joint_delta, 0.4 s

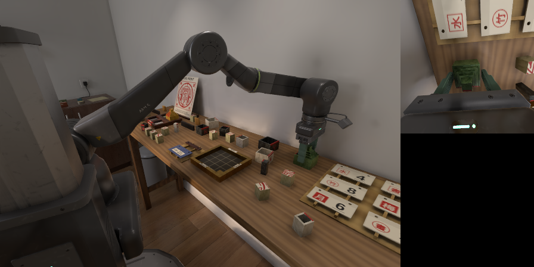R joints 96 69 34 0 78 66, -78 -715 37, 0 0 -100, -31 95 0, 67. Torso joints 403. Base. Camera -484 -179 396, 86 -31 -41, -36 -93 -6

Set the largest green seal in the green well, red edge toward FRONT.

R500495496501510500481 B500500500
